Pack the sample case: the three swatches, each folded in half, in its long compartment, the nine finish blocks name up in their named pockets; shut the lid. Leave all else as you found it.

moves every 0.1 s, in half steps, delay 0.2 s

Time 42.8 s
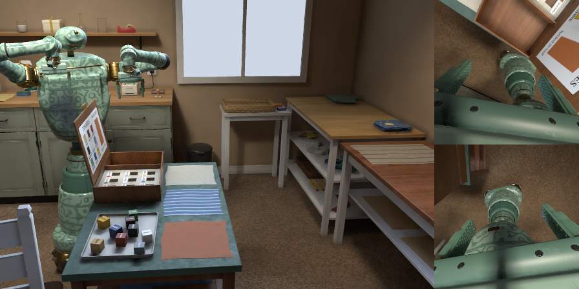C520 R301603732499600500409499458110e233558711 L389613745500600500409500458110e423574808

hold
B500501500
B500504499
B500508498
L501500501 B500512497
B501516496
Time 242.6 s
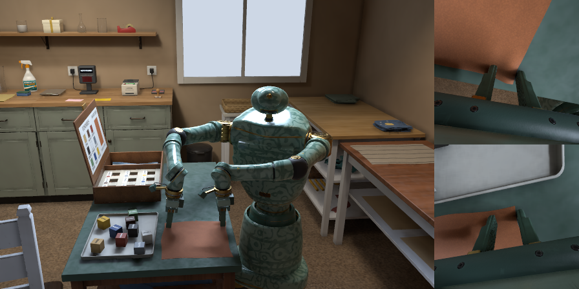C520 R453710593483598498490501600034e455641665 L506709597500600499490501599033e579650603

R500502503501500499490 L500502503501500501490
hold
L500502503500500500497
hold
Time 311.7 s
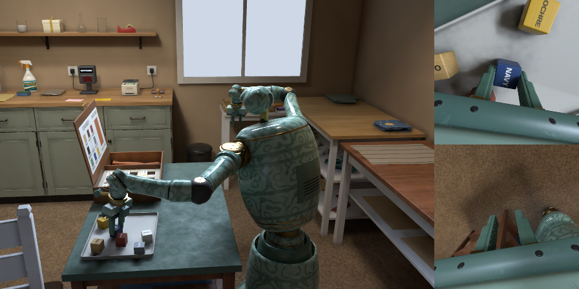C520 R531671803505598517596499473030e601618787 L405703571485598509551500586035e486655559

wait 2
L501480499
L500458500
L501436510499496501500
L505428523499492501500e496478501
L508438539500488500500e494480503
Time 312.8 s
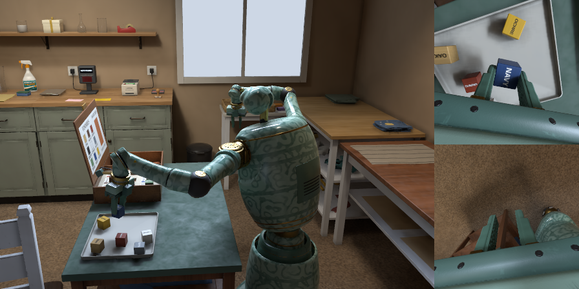C520 R531671803505598517596499473030e601618787 L407684583484598507541500591035e484647560

L513480580501486499500
L514484584501486499500e477490513
L514486584501484501500e469498517
L514488587500484500500
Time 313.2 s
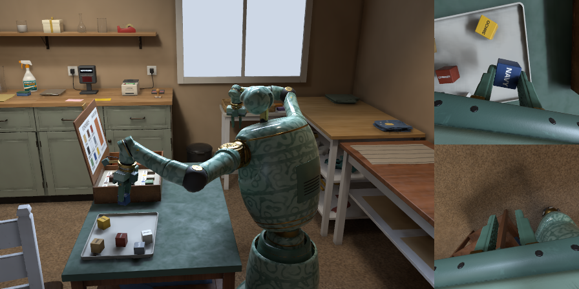C520 R531671803505598517596499473030e601618787 L410680600483599505530500595035e480644562

L514490587500484500500
L514494584500484500500
L513496583503484500500
L513498580503484500500
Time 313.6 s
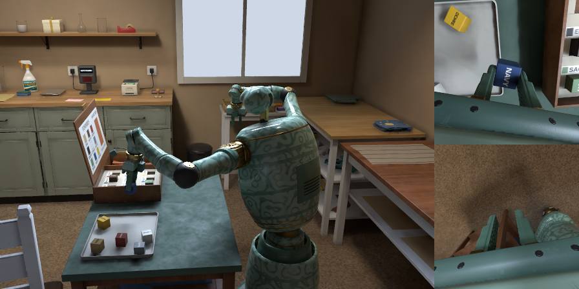C520 R531671803505598517596499473030e601618787 L412678617483598502519501598035e474643565

L514500581500482500500
L513500580500480500500
L513498580500480500500
L513498580501482501500
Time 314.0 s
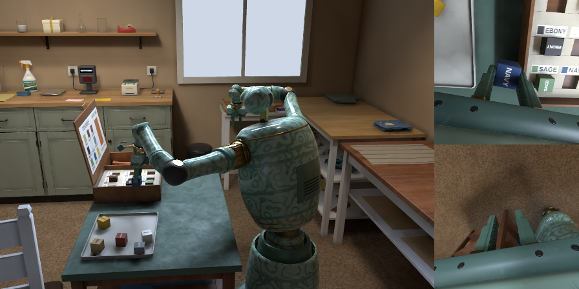C520 R531671803505598517596499473030e601618787 L416678636483598500504501600035e460645576

L513500580501482501500
L514502581500486500500
L514504581500492500500e458512570
L513512583e467502562
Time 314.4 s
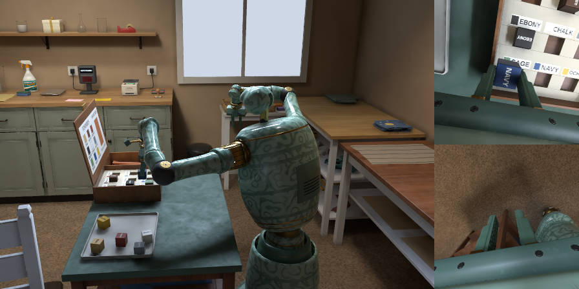C520 R531671803505598517596499473030e601618787 L419679654483598498491501600035e449652591

L512518576e475500555
L511528563e481502547
L509534546
L507536531
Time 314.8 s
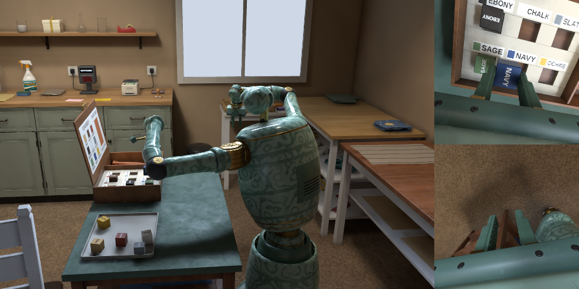C520 R531671803505598517596499473030e601618787 L421683670483598497490501599035e442652604

L503530519
L501516507
hold
hold
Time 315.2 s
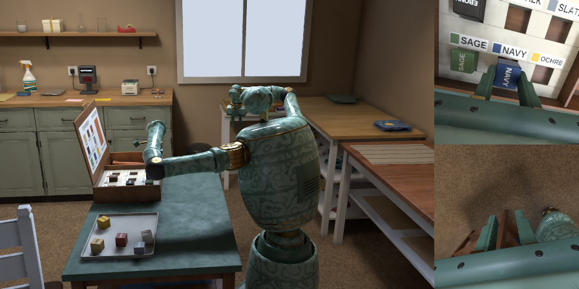C520 R531671803505598517596499473030e601618787 L422689676483598498490500599035e441655608

L501500499
L501502499
L503504497
L503506497
L501508499
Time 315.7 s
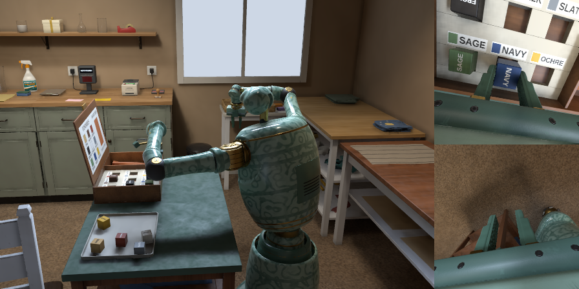C520 R531671803505598517596499473030e601618787 L422690675483598498490500599035e441655607

L500508500
L501508499
L501508499
L501510499
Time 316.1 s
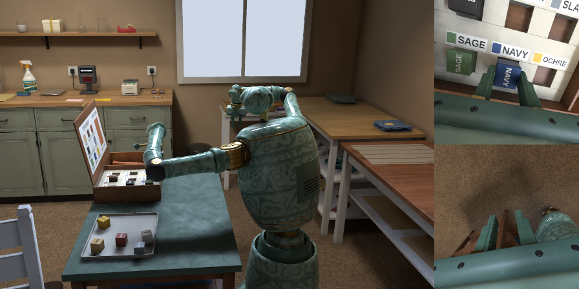C520 R531671803505598517596499473030e601618787 L422692675483598498490500599035e442656607

L501510499
L500508500
L500508500
L501508499
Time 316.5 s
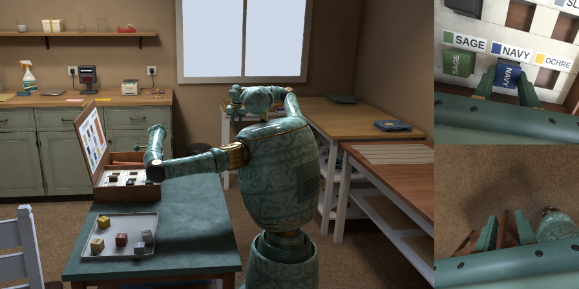C520 R531671803505598517596499473030e601618787 L422694675483598498490500599035e442657606

L501498499
hold
hold
hold
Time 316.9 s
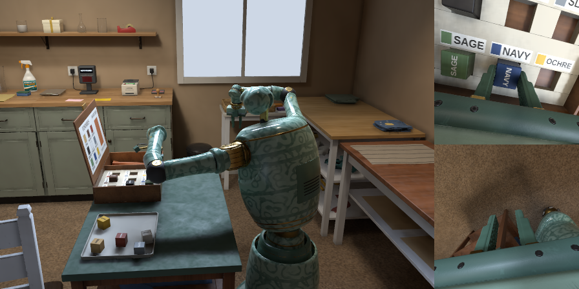C520 R531671803505598517596499473030e601618787 L422695675483598498490500599035e442657606

hold
hold
L501500499500500500510
L501500499500500500509
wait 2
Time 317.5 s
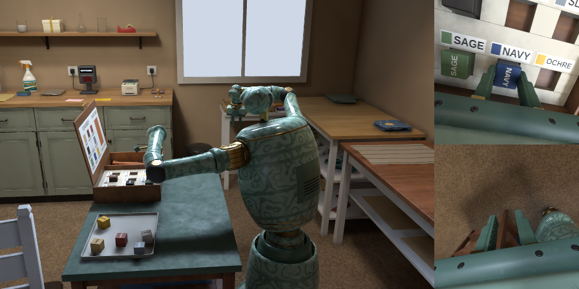C520 R531671803505598517596499473030e601618787 L422695675483598498490500599045e442657606

L500498500
L500484500
L501464499
L495450483
L488448463
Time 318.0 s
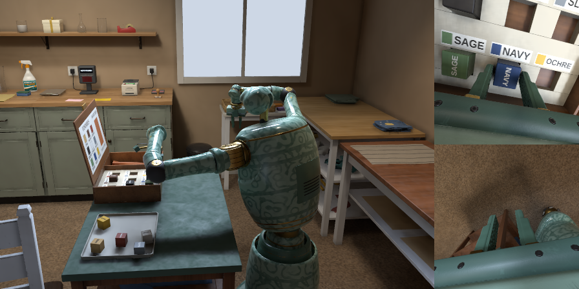C520 R531671803505598517596499473030e601618787 L422693675483598498490500599044e442656607

L480460442501504499500
L475478431501508499500
L474490426500510500500
L474494424499512501500
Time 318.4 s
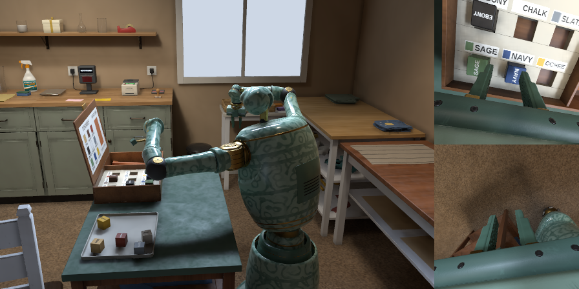C520 R531671803505598517596499473030e601618787 L419683666483599499492500600044e445652598

L473494422500512500500
L471496421500512500500
L471496421500514500500
L473496422500514500500
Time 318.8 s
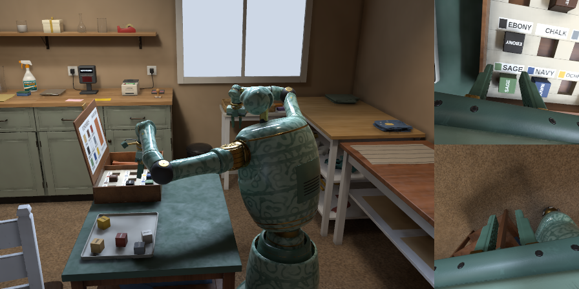C520 R531671803505598517596499473030e601618787 L413682652483598501500499600044e450650588

L473498422499516501500
L473500419499518501500
L473502422500522500500
L473504422500526500500
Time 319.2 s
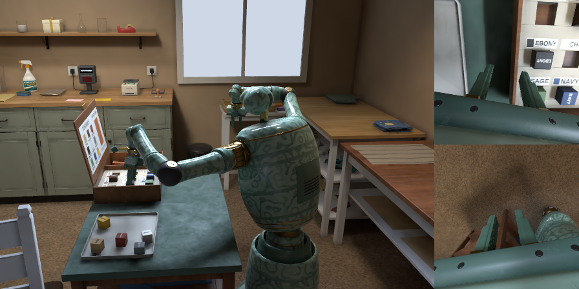C520 R531671803505598517596499473030e601618787 L407682634483598502511500599044e459647577

L474506424500528500500
L474508424500528500500
L474512424499528501500
L474516424499528501500e510506491
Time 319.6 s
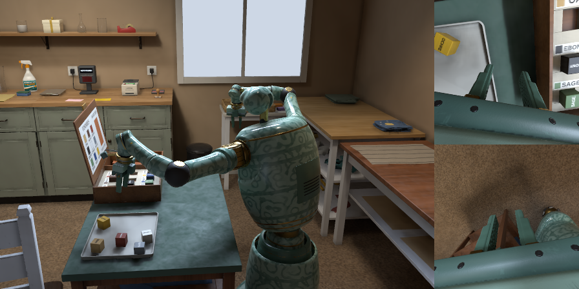C520 R531671803505598517596499473030e601618787 L400683615484599506532499595044e467644570

L474518424500526500500e507510493
L474520426500522500500e503508497
L478524434499516501500
L480530442499512501500
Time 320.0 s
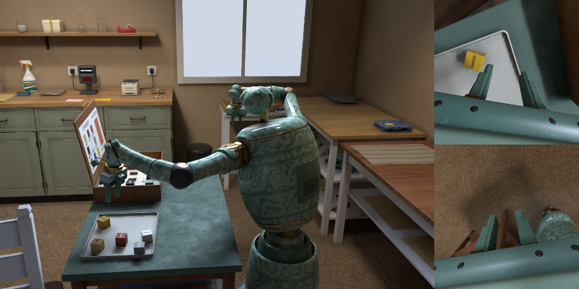C520 R531671803505598517596499473030e601618787 L394687599486598510550499586044e469645569

L487530458499508501500
L491528475
L496518487
hold
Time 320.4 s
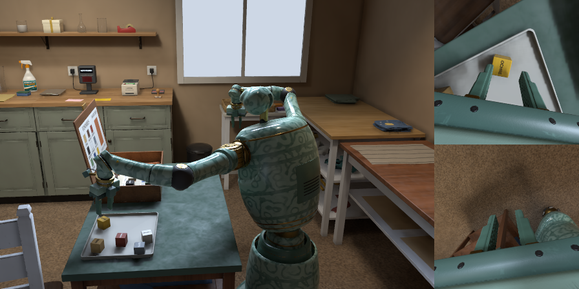C520 R531671803505598517596499473030e601618787 L390693588486598510557500582044e469646569

L501500499500500500500
hold
L500500500
L500506500
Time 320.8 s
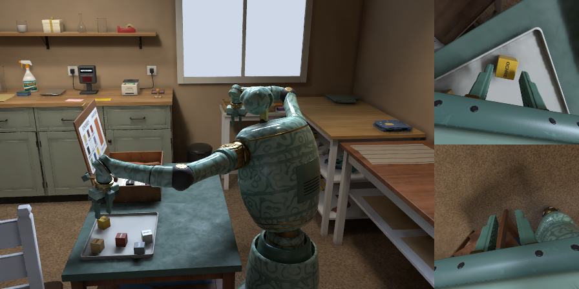C520 R531671803505598517596499473030e601618787 L389695587486598510557500582044e469646569

L500516500
L501526501
L501530501
L500524500
L500518500
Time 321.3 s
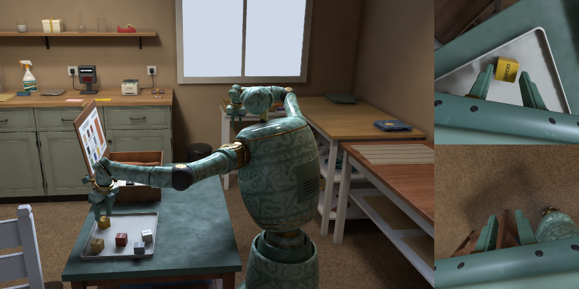C520 R531671803505598517596499473030e601618787 L389700587486599510557500582044e469646569

L501510499
L501502499
hold
L500498500500500500482
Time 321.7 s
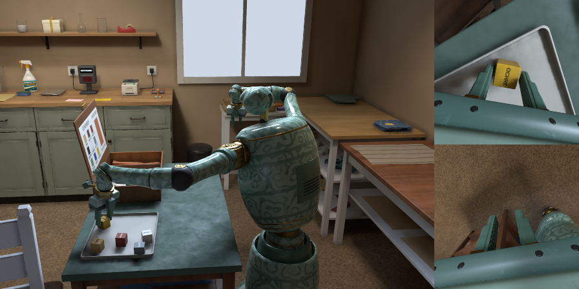C520 R531671803505598517596499473030e601618787 L389703587486599510557500582044e469647569

hold
hold
hold
hold
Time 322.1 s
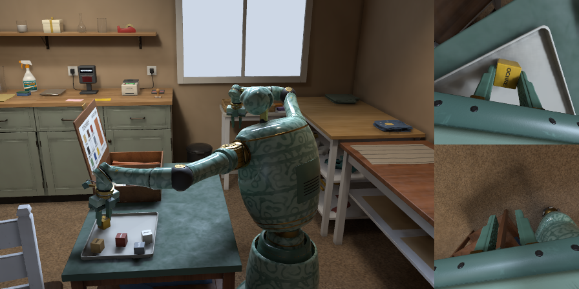C520 R531671803505598517596499473030e601618787 L389703587486599510557500582035e468647569

hold
L501478499
L503456500499498501500
L506438513499494501500
L509428527500490500500
L512436540501484499500e496500504
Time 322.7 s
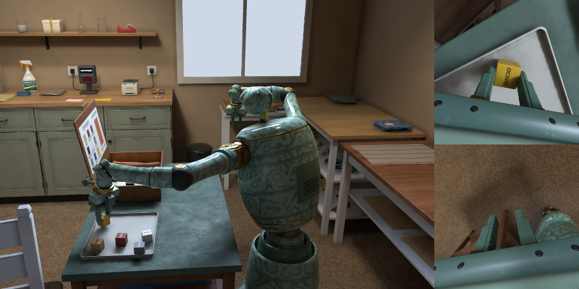C520 R531671803505598517596499473030e601618787 L390697588485598509556501583035e469645568

L516448556500478500500
L519460569500474500500
L522466575500474500500
L524472581501474499500
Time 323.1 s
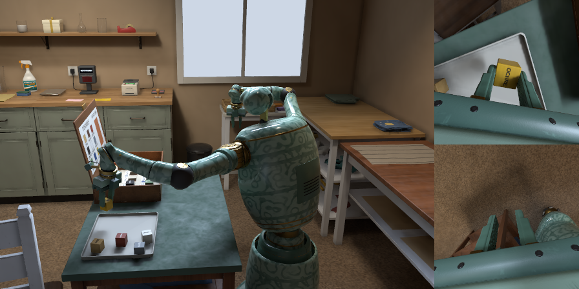C520 R531671803505598517596499473030e601618787 L392684598484598507544501590035e468645569

L526480585501472499500
L524488583500472500500
L524492583500474500500
L523496582501476499500
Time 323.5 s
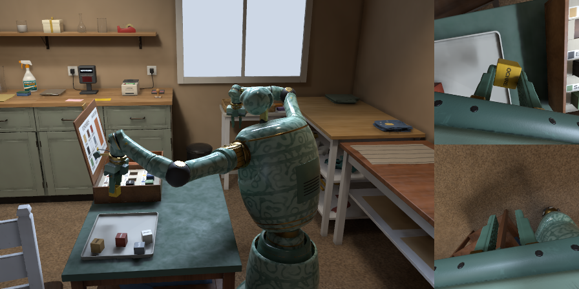C520 R531671803505598517596499473030e601618787 L398679615483598504525501597035e463644573

L524498583501478499500
L523500582500478500500
L524500581500478500500
L524498581501478501500e462510548
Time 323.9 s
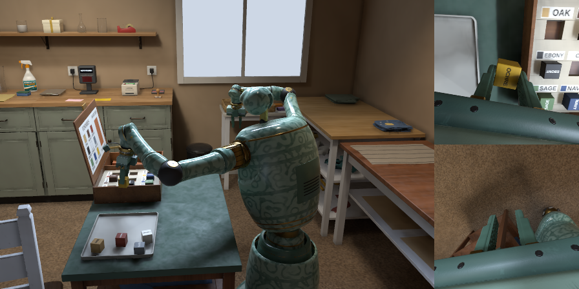C520 R531671803505598517596499473030e601618787 L403678634483599501507501600035e455648582

L524498581501480501500e465508553
L526498585501486501500e464508559
L526504585
L525502588501498499500
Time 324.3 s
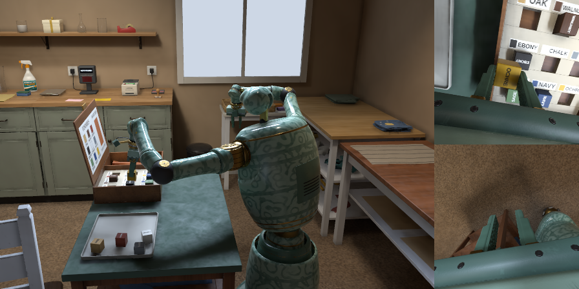C520 R531671803505598517596499473030e601618787 L407678649482598498493500600035e449650590

L525502588
L524504586e477494564
L526508585e481488563
L524510581e486488559
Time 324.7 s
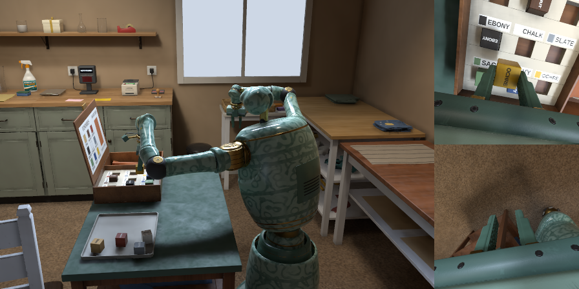C520 R531671803505598517596499473030e601618787 L414679671483599498490501599035e441651609

L523514573
L518522559
L515530546
L508532530
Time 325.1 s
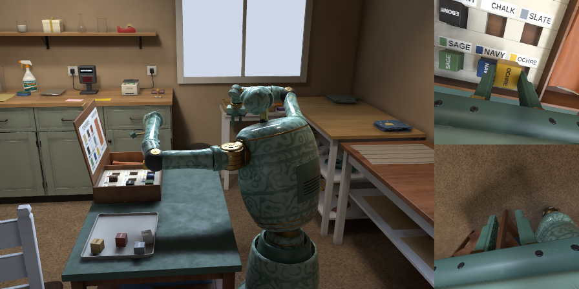C520 R531671803505598517596499473030e601618787 L419682688483599498490501599035e438650621

L506530519
L504518507
hold
hold
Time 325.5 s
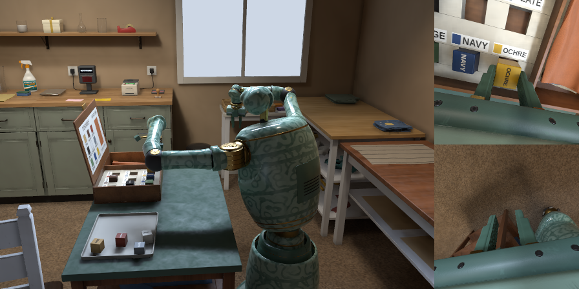C520 R531671803505598517596499473030e601618787 L420689694483599498490500599035e438653625

hold
L501500499
L501502499
L499504499
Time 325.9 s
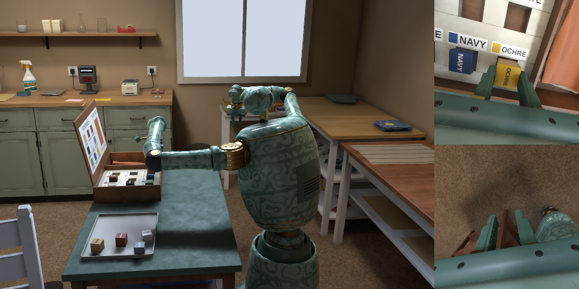C520 R531671803505598517596499473030e601618787 L420689694483599498490500599035e438653625

L499506499
L501508499
L501508499
L501508499
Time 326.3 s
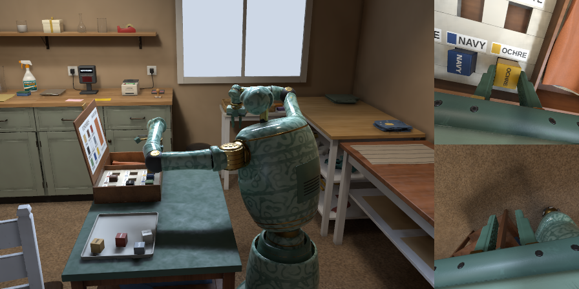C520 R531671803505598517596499473030e601618787 L420691694483599498490500599035e438654625

L501510499
L500510500
L500508500
L501508499
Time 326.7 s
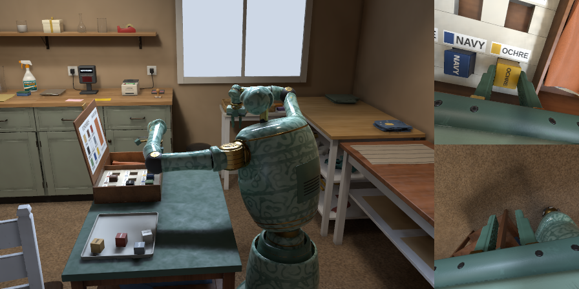C520 R531671803505598517596499473030e601618787 L420693694483599498490500599035e438655625

L501508499
L501508499
L501498499
hold
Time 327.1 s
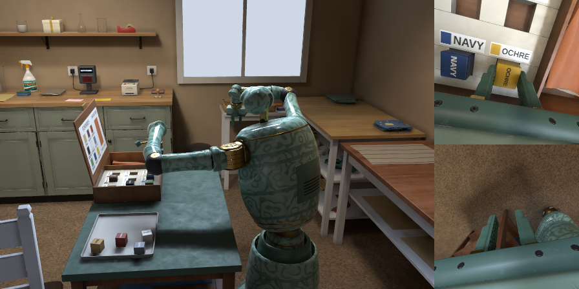C520 R531671803505598517596500473030e601618787 L420695694483598499490500599035e438656624

hold
hold
hold
hold
L500498500500500500510
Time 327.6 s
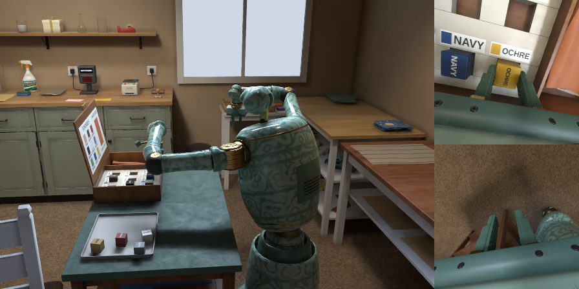C520 R531671803505598517596499473030e601618787 L420695694483599498490500599035e438656624

L500498500500500500509
hold
hold
L501496499
L501478499
